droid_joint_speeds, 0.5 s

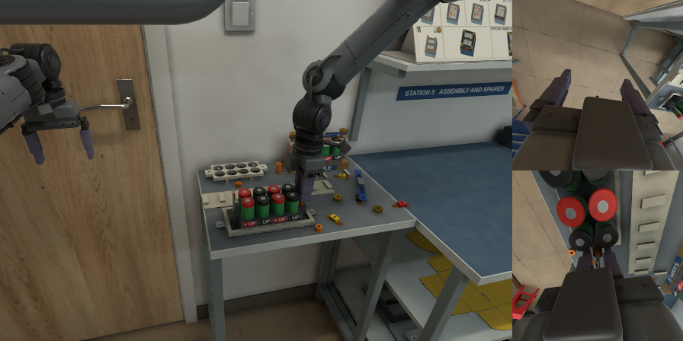R joints 58 72 -114 108 -39 -24 30, 263 -398 69, 0 0 -100, 100 -6 0, 24. L joints 1 -2 -13 106 -5 -107 18, 419 146 174, 0 0 -100, 0 -100 0, 94. Torso joints 582. Base. Camera -325 -77 507, 83 -27 -49, -30 -95 2

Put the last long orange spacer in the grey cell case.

[0.21, 0.24, 0.18, 0.33, -0.42, 0.02, 0.15, 0.75, 0.00, 0.00, 0.00, 0.00, 0.00, 0.00, 0.00, 0.00, 0.000, 0.000, 0.000, 0.000]
